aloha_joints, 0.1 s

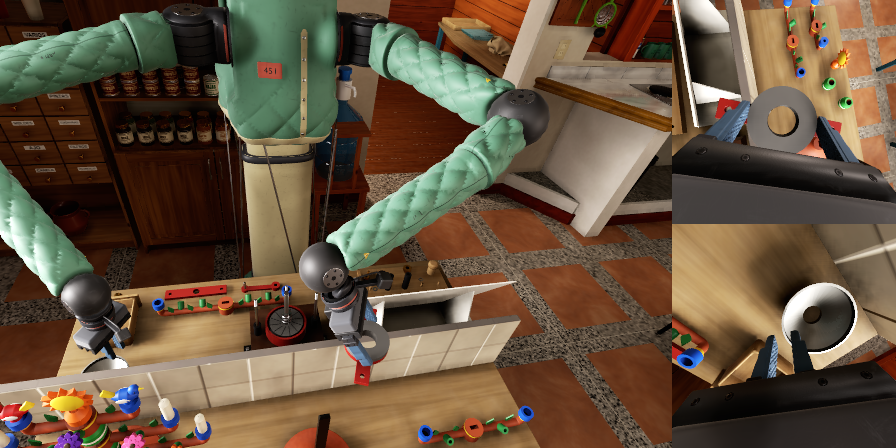R joints 83 66 -122 105 -106 53 -15, 634 -473 87, 0 0 -100, 86 -50 0, 20. L joints 92 23 -111 94 70 -92 -38, 827 88 298, 19 46 -87, 93 -37 1, 92. Torso joints 888. Base. Camera 1236 -126 975, -73 21 -65, 21 97 9
[1.603, 0.402, -1.941, 1.635, 1.227, -1.609, -0.663, 0.83, 1.441, 1.149, -2.128, 1.826, -1.848, 0.933, -0.254, 0.18, 0.888, 0.000, 0.000, 0.000]

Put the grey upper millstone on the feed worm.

[1.641, 0.404, -1.965, 1.788, 1.164, -1.564, -0.770, 0.73, 1.444, 1.148, -2.131, 1.826, -1.847, 0.933, -0.255, 0.18, 0.887, 0.000, 0.000, 0.000]
